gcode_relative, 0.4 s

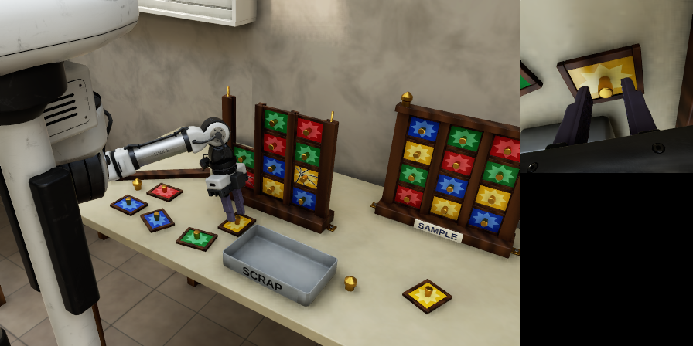R 691 13 36, -1 -27 -96, 100 -1 0, 31. Base. Camera -96 -553 697, 74 46 -49, 54 -84 2

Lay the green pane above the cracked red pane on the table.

G91 G1 X9.7 Y12.7 Z30.6 A6.8 B-18.5 C-16.7 S31.3
